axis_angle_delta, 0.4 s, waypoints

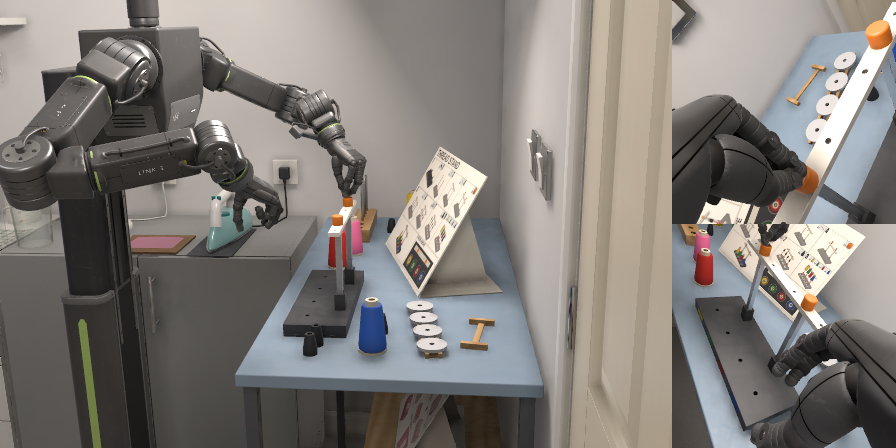R 328 -273 1095, -21 26 -94, 77 64 0, 40, tips 12 13 105, 20 65 106, 5 66 105, -8 34 55, -18 33 50. L 465 16 1089, -3 -6 -100, -86 50 -1, 0, tips 13 -37 104, 20 -40 105, 6 -40 104, -8 -36 48, -18 -34 44. Base. Camera 670 -1607 1449, -14 96 -25, 99 13 -3

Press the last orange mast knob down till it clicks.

right position: 0.2 0.0 0.0; rotation: -0.94 0.35 -0.05 0.1; gripper: 4.0; thumb: 0.0 0.1 0.0; index: 0.0 -0.1 0.0; middle: 0.0 -0.1 0.0; ring: 0.0 0.0 -0.1; little: 0.0 0.0 0.0
left position: 0.0 0.0 0.0; rotation: 0.41 0.87 0.28 0.6; thumb: 0.1 -1.3 -0.5; index: -0.2 0.6 -0.2; middle: -0.1 0.6 -0.3; ring: 0.0 0.0 -0.1; little: 0.0 0.0 -0.1
base: 0.0 0.0 0.0
